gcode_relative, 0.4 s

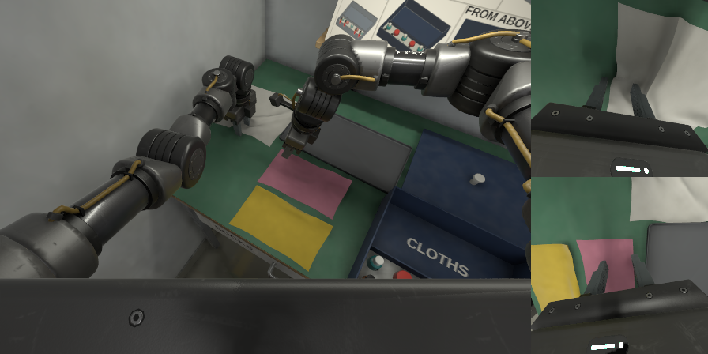R 539 -66 87, 15 20 -97, 93 -37 7, 42. L 677 76 14, 1 0 -100, 87 -50 0, 42. Base. Head 0 60. Camera 117 0 647, 50 0 -87, 0 -100 0

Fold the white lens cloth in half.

T2 G91 G1 X4.1 Y16.8 Z19.8 A2.4 B-3.7 C-0.1 S37.6
